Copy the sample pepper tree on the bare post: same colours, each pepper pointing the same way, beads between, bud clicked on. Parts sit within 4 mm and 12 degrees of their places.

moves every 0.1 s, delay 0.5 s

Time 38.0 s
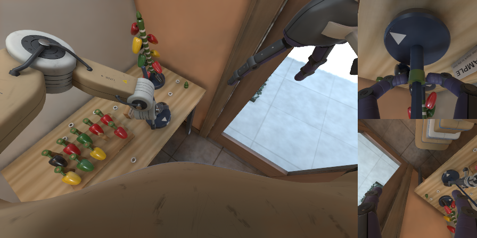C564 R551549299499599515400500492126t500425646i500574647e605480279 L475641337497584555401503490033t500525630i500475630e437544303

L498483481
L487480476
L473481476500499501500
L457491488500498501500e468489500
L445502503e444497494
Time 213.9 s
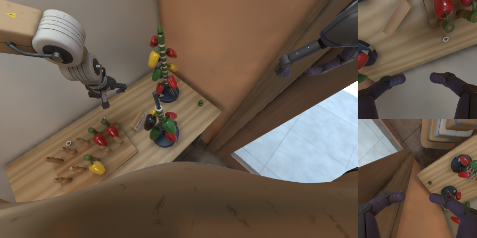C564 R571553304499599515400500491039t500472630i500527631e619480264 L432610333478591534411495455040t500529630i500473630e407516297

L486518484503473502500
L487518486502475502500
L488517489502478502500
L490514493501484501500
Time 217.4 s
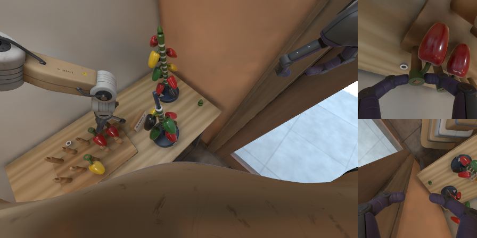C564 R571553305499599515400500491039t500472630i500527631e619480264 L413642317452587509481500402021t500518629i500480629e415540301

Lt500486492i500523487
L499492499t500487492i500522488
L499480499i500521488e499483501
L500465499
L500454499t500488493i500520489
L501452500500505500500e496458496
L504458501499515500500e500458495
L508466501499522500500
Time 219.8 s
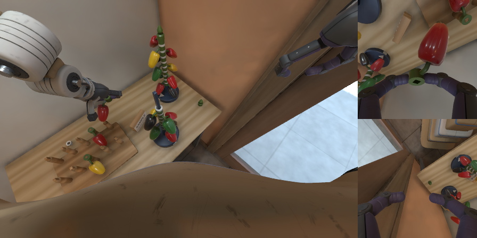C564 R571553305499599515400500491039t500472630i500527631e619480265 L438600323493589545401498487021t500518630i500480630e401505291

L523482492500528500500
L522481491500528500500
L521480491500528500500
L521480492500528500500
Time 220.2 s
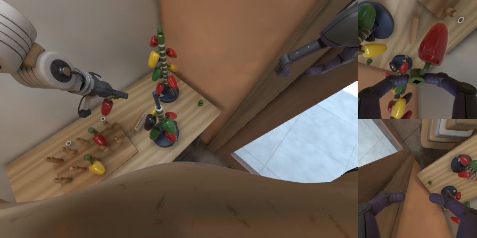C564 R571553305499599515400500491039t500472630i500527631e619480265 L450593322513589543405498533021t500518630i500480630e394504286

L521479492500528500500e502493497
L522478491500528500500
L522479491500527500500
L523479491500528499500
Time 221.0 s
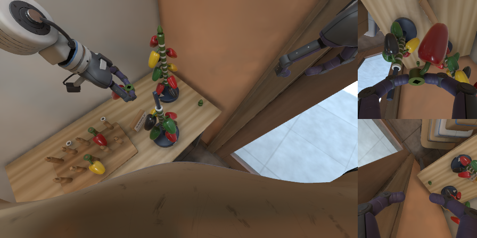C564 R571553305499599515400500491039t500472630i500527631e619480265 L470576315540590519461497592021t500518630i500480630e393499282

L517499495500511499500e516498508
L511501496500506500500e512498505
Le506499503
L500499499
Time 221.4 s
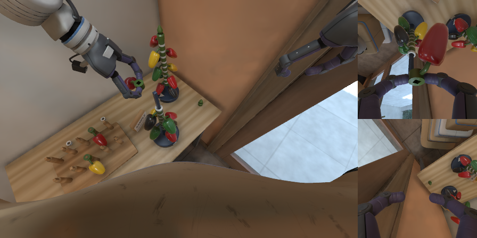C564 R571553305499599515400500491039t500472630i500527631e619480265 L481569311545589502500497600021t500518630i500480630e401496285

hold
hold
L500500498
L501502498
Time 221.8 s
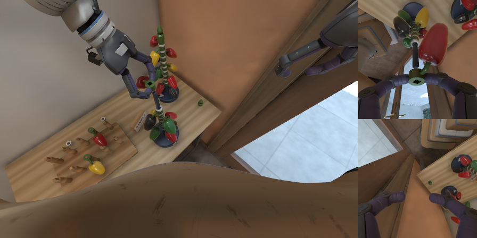C564 R571553305499599515400500491039t500472630i500527631e618480265 L487569309545589495516498599021t500518630i500480630e405495288

L501504498500501501500
L501504499500501502500
L501504499500501502500
L500504498
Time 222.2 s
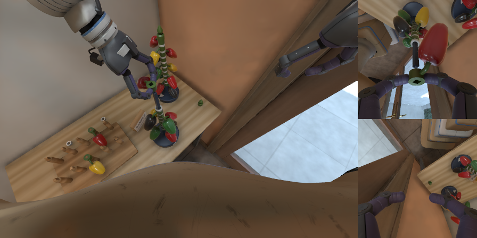C564 R571553305499599515400500491039t500472630i500527631e619480265 L487569309545589495515498599021t500518630i500480630e405496288

L499505498
L499505498
L499505499
hold
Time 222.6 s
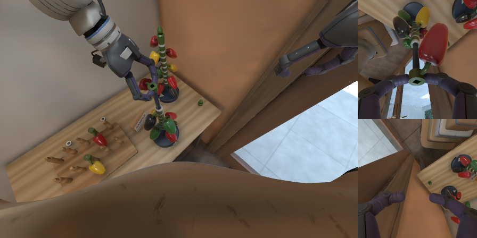C564 R571553305499599515400500491039t500472630i500527631e619480265 L488571309543590494517498599021t500518630i500480630e407496289

L500500499
hold
hold
L499501499
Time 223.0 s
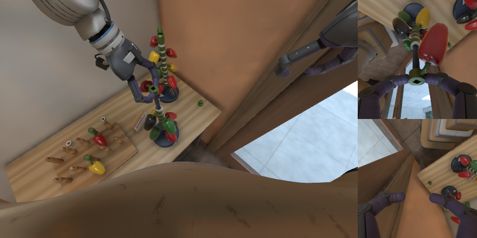C564 R571553305499599515400500491039t500472630i500527631e619480265 L488574309543590494517498599021t500518630i500480630e408498290

L499510499
L500521499
L500531499
L499534499
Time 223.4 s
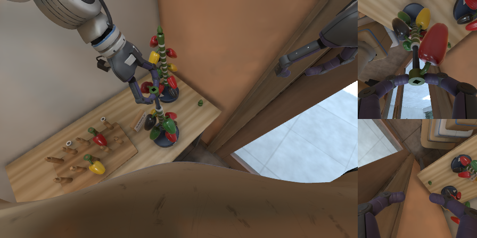C564 R571553305499599515400500491039t500472630i500527631e619481265 L488574309543590494517498599021t500518630i500480630e408498290

L499529499e503516508
L500518499e503509505
L499511498e502507503
L499507499e501505502
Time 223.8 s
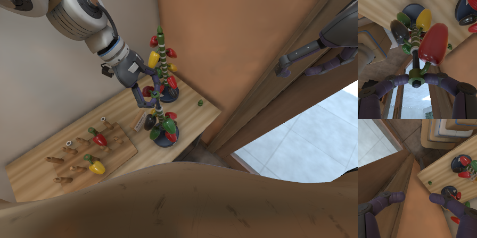C564 R571553305499599515400500491039t500472630i500527631e619481265 L488583309543590494517498599021t500518630i500480630e408503293

L500503499
L500500499
hold
hold
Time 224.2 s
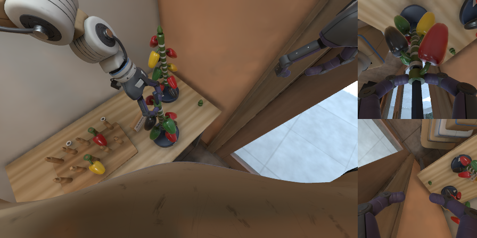C564 R571553305499599515400500491039t500472630i500527631e619480265 L488593309543590494517498599021t500518630i500480630e409508296

Lt500492496i500516492
Lt500497499i500506498
Lt500501500i500499500
Lt500503500i500497500
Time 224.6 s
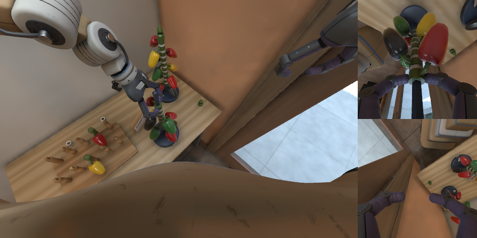C564 R571553305499599515400500491039t500472630i500527631e619480265 L488594309543590494517498599021t500518630i500480630e409508296

Lt500505500i500495500
Lt500510500i500492500
Lt500507500
Li500497500
hold
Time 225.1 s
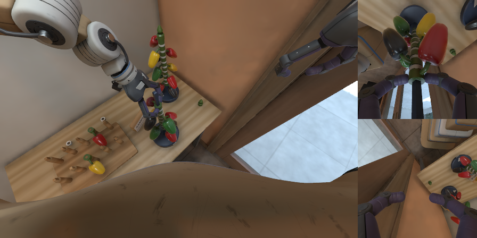C564 R571553305499599515400500491039t500472630i500527631e618480265 L488594309543590494517498599023t500519630i500479630e409508296

Li500501500
L498498499
L490491500
L480485502
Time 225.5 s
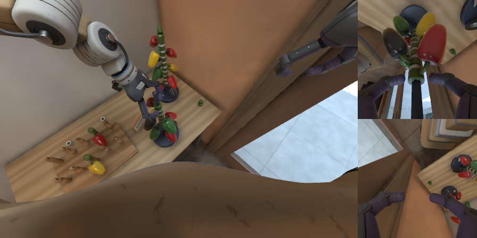C564 R571553305499599515400500491039t500472630i500527631e618480265 L488594309543590494517498599040t500528630i500472630e409508296

L467485504500501502500
L456491506501502505500
L450505508501503507500
L447519509501503508500
L448529510501503508500e487508495
L451534510501502508500e490510498
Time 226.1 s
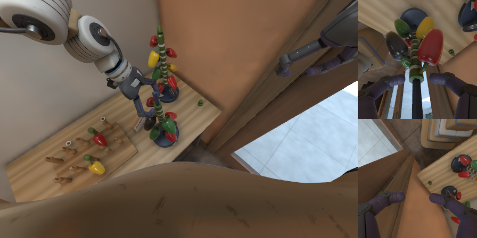C564 R571553305498599515400500491039t500472630i500527631e618480264 L482590310543590494517498599039t500528630i500472630e403506292

L454534510501502508500e491518501
L454534510502502508500e489523501
L452535511502502508500e488527500
L452534513502502507500e490529500
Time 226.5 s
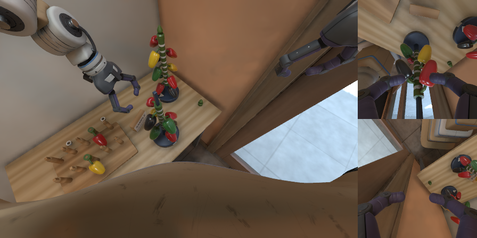C564 R571553305498599515400500491039t500472630i500527631e619480265 L464593314535594494521498598039t500528630i500472630e396506288

L454533513502501507500e493525500
L453534513503501507500e495525500
L453535513503501508500e499525502
L455535512502501507500e501527504
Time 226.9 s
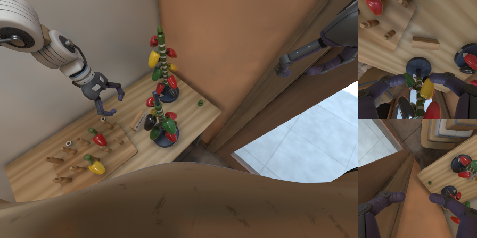C564 R571553305499599515400500491039t500472630i500527631e619481265 L440610319523597495525499597039t500528630i500472630e390517287

L456537511502501507500e503531502
L457539510503501507500e506528504
L464537509503500506500e509528505
L474534507503500505500e511530506
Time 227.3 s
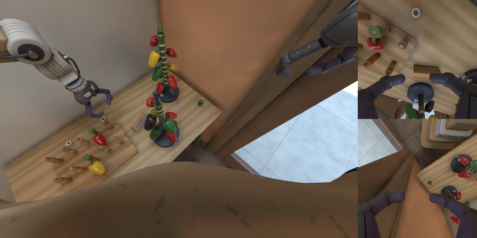C564 R571553305499599515400500491039t500472630i500527631e619480264 L420625325514599496527500596039t500528630i500472630e387527287

L486528504502500504500e512526504
L496519501e510517504
L501510500
L501502500
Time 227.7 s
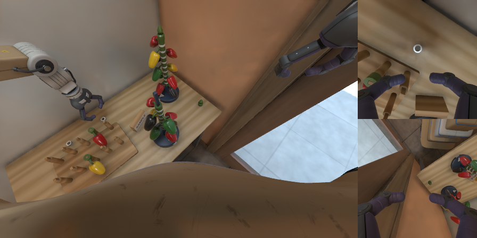C564 R571553305499599515400500491039t500472630i500527631e619481264 L400642330504600498529501596039t500528630i500472630e390540288

hold
hold
hold
hold
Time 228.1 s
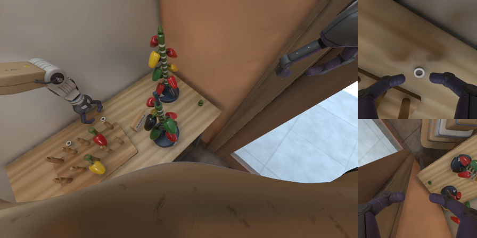C564 R571553304499599515400500491039t500472630i500527631e619480264 L395653332501600499529501596039t500528630i500472630e393547289

L501498499
L502498499
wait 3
L506506498
L511514497
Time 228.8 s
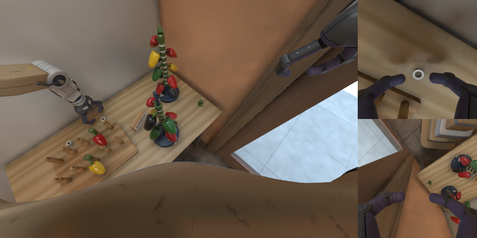C564 R571553305499599515400500491039t500472630i500527631e619480264 L395654332500600500528500596039t500528630i500472630e393547290

L509517497
L505513498
L502509499
L500506498
hold
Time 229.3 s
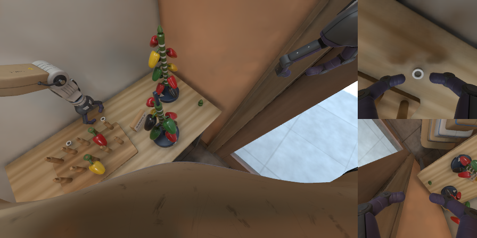C564 R571553305499599515400500491039t500472630i500527631e619480264 L397656332500600500528500596039t500528630i500472630e395550290

hold
hold
L500499499t500495500i500505500
L500500499
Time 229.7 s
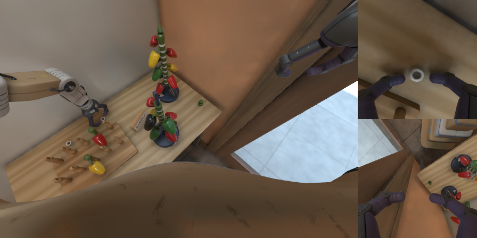C564 R571553304499599515400500491039t500472630i500527631e619480264 L398662331500600500528500596039t500528630i500472630e397554290

Li500505500
Lt500498500i500505500
Lt500498500i500505500
Lt500498500i500505500
Lt500497500i500505500
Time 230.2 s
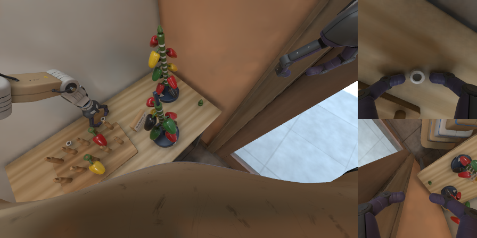C564 R571553305499599515400500491039t500472630i500527631e619480264 L398662331500600500528500596037t500527630i500473630e397554290

Lt500496500i500502500
Lt500497498i500506497
Lt500494495i500512493
Lt500490494i500518490
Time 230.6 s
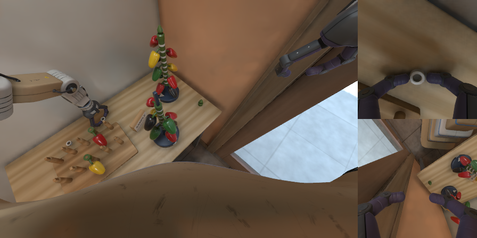C564 R571553305499599515400500491039t500472630i500527631e619480264 L398663331500600500528500596025t500522630i500480630e398554290

Li500516491
L501498499t500489495i500517491
hold
L501496499
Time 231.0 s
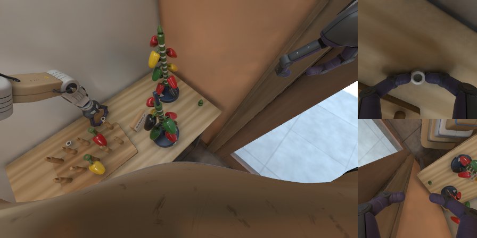C564 R571553305499599515400500491039t500472630i500527631e619480264 L398662331500600500528500596021t500520630i500482630e398554290

L501486499
L502474498501501500500
L509462498500503501500
L517454498500504501500
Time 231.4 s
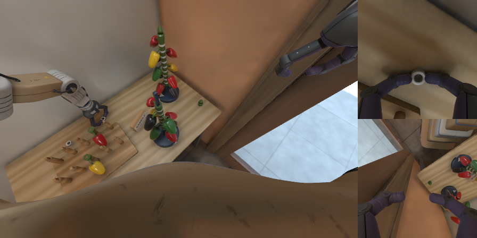C564 R571553305499599515400500491039t500472630i500527631e619480264 L398662331500600500528500596020t500520629i500484630e398554291

L526449497500505500500
L533448495499505500500
L537450494499505500500
L541450494499505500500
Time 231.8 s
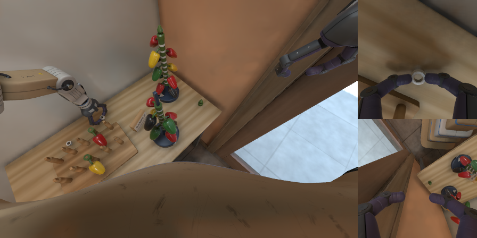C564 R571553304499599515400500491039t500472630i500527631e619480264 L399655331500600501529499596020t500520629i500484630e393546289

L543453492499505500500
L544455490499505501500e520470511
L545456488499504500500e524467511
L546457487498503500500e526464509
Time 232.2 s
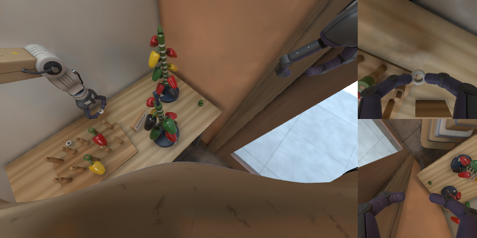C564 R571553305499599515400500491039t500472630i500527631e619480265 L411634330499600501536499593020t500520629i500484630e390533289

L545458486498502500500e529464507
L545457485499502500500e532463504
L544456485e532464501
L543456485e532466498
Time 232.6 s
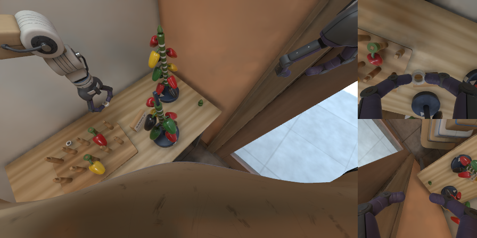C564 R571553305499599515400500491039t500472630i500527631e619480264 L427617328499600502542499591020t500520629i500484630e394524291

L543456485498500499500e535464494
L543455485e535467491
L543455486e534473490
L543457486499499499500e536472486
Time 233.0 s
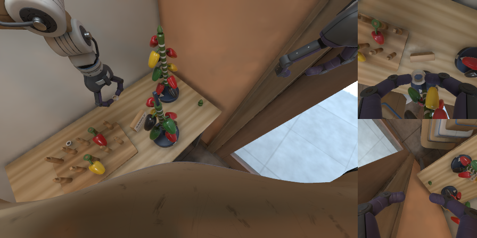C564 R571553305499599515400500491039t500472630i500527631e619480264 L446599322499600502546499589020t500520629i500484630e405508294

L540463486e535475485
L536471486
L529483488499500499500
L519494492
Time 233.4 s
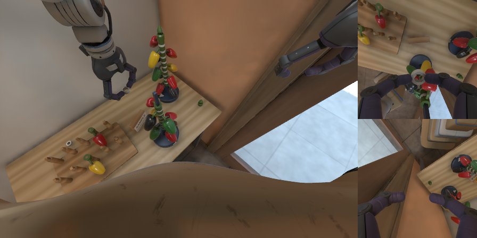C564 R571553305499599515400500491039t500472630i500527631e618480265 L464580316499600501546500589020t500520629i500484630e419493291

L509499495
hold
L499499498
hold
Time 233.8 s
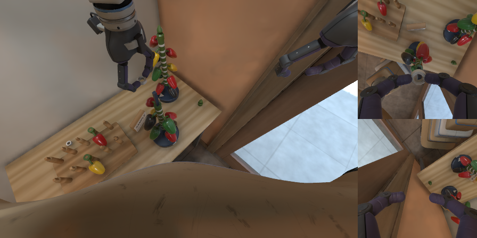C564 R571553305499599515400500491039t500472630i500527631e618480265 L481565311499600500545500589020t500520629i500484630e433483285

hold
hold
L498499499
L497500499
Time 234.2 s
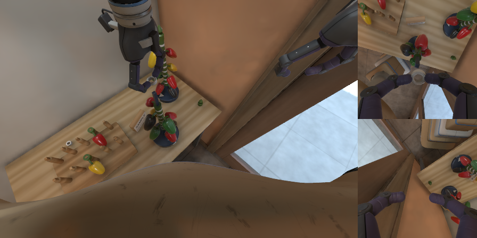C564 R570553305499599515400500491039t500472630i500527631e618480265 L487563309500600500545500589020t500520629i500484630e437482285

hold
hold
hold
L499500498
L499502498
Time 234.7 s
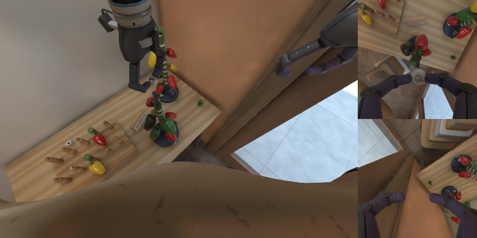C564 R571553305498599515400500491039t500472630i500527631e618480265 L487564309500600500545500589020t500520629i500484630e437483285

L499504498501500500500
L499505498
L499505498
L499504498501500500500
L498504498
L499505498501500501500
